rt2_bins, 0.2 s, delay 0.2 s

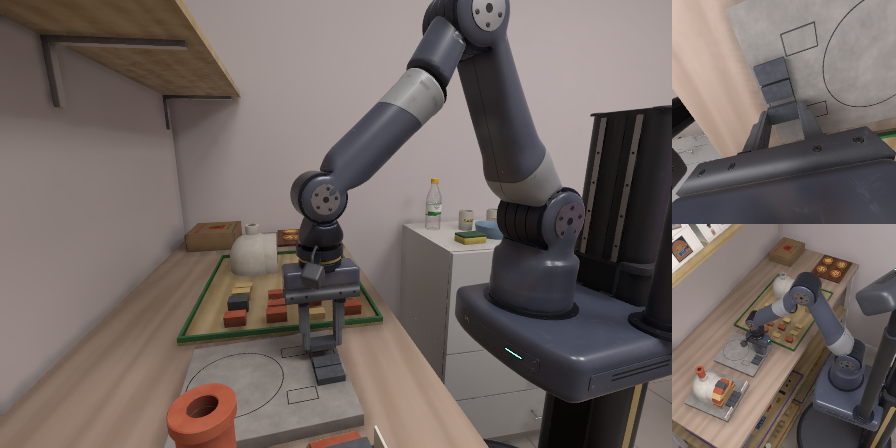R 489 21 49, 0 0 -100, 100 -5 0, 39. Base. Camera 592 465 335, -27 -94 -22, -96 28 -1

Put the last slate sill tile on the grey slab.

0 128 129 124 128 128 128 177 128 128 128
